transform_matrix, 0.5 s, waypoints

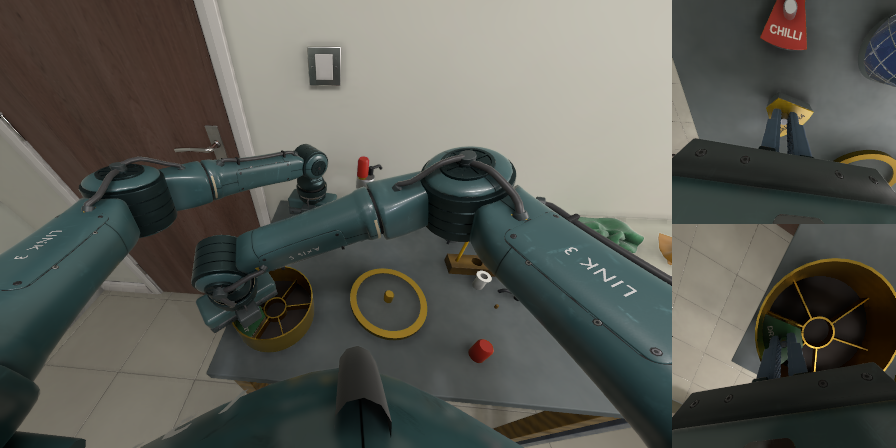R 321 193 762, 16 13 -98, 68 -73 1, 10. L 564 97 759, 0 0 -100, -15 -99 0, 10. Base. Camera 112 6 1205, 74 6 -67, 8 -100 0
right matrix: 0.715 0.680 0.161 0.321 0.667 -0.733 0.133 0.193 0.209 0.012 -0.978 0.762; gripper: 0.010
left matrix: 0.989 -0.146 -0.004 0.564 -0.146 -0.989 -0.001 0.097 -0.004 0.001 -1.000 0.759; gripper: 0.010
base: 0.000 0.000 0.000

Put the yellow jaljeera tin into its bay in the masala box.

right matrix: 0.723 0.670 0.166 0.320 0.658 -0.742 0.128 0.193 0.209 0.016 -0.978 0.761; gripper: 0.025
left matrix: 0.989 -0.145 -0.003 0.564 -0.145 -0.989 0.003 0.097 -0.004 -0.003 -1.000 0.759; gripper: 0.000
base: -0.001 0.000 0.000
